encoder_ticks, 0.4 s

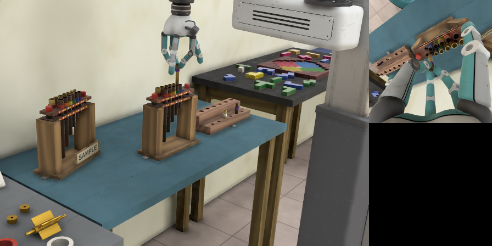R joints -7 41 114 0 25 -15, 527 59 879, 0 0 -100, 93 37 0, 6, tips 0 -9 146, 91 -30 144, 7 10 146, -7 9 146, -91 -30 144. Torso joints 770. Base. Camera -609 1001 1223, 71 -61 -34, -64 -77 5
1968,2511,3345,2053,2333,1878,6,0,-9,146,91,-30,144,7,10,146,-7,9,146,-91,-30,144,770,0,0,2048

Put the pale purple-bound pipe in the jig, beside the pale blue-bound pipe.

1963,2520,3344,2053,2324,1882,0,0,2,139,89,-29,146,-3,-1,138,3,2,139,-89,-29,146,770,0,0,2048
